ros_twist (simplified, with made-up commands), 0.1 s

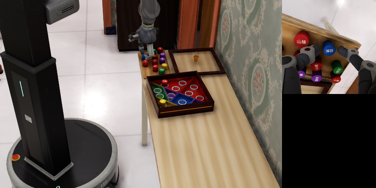R 483 -194 722, 7 13 -99, 45 88 15, 36, tips 0 -31 176, 30 124 157, 0 29 178, -30 125 157. Base. Camera -956 -1279 1814, 63 49 -60, 61 -79 0

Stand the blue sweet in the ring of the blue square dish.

twist: {linear: {x: 0.000, y: 0.000, z: 0.000}, angular: {x: 0.00, y: 0.00, z: 0.00}}
gripper: {position: 0.029}
thumb: {thumb_x: 0.000, thumb_y: 0.026, thumb_z: 0.000}
index: {index_x: 0.000, index_y: 0.000, index_z: 0.000}
middle: {middle_x: 0.000, middle_y: -0.020, middle_z: 0.000}
ring: {ring_x: 0.000, ring_y: 0.000, ring_z: 0.000}
cmd_vel: {linear: {x: 0.000, y: 0.000}, angular: {z: 0.00}}
